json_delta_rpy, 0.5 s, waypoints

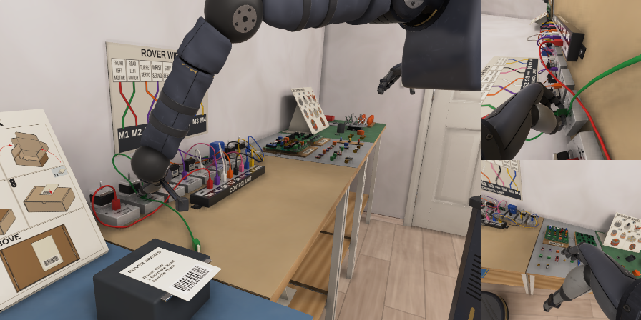R 465 -276 290, -13 32 -94, 92 39 0, 96, tips 15 -12 123, 21 106 124, 4 106 125, -13 107 122, -28 104 102. L 359 671 41, 62 42 -67, -65 75 -13, 0, tips 10 -39 122, 16 -63 126, 6 -45 64, -10 -42 58, -22 -41 52. Base. Camera -440 760 335, 88 -39 -25, -40 -92 2

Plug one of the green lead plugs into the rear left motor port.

{"right": {"position": {"x": 1.1, "y": 2.3, "z": 0.2}, "rotation": {"roll": -0.1, "pitch": 0.1, "yaw": 0.0}}, "left": {"position": {"x": 0.1, "y": -0.9, "z": -1.2}, "rotation": {"roll": 2.8, "pitch": 3.1, "yaw": -1.6}, "grip": 0.22, "thumb": {"thumb_x": 7.1, "thumb_y": 18.2, "thumb_z": 1.8}, "index": {"index_x": -1.0, "index_y": -6.0, "index_z": 0.0}, "middle": {"middle_x": 0.0, "middle_y": 1.0, "middle_z": 10.0}, "ring": {"ring_x": 0.0, "ring_y": 1.3, "ring_z": 7.0}, "little": {"little_x": 0.5, "little_y": 1.4, "little_z": 6.1}}}
